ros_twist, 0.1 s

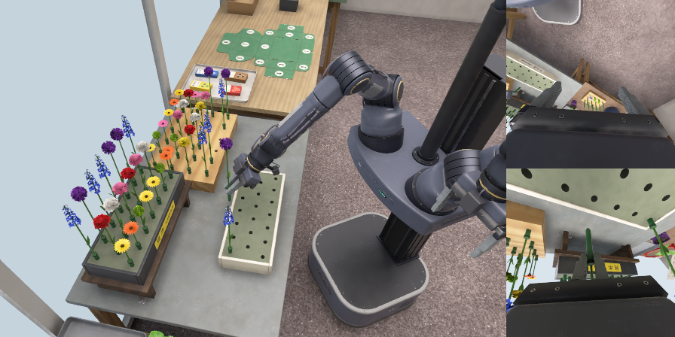R 645 -145 920, 67 -6 -74, 9 100 0, 13. L 301 370 1234, 19 0 -98, 0 100 0, 110. Base. Camera 865 609 1914, -25 -61 -75, -93 37 1

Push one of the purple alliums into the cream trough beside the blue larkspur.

right_twist: {linear: {x: 0.055, y: 0.232, z: -0.020}, angular: {x: -0.02, y: 0.01, z: 0.13}}
right_gripper: {position: 0.013}
left_twist: {linear: {x: 0.000, y: 0.000, z: 0.000}, angular: {x: 0.00, y: 0.00, z: 0.00}}
left_gripper: {position: 0.110}
cmd_vel: {linear: {x: 0.000, y: 0.000}, angular: {z: 0.00}}
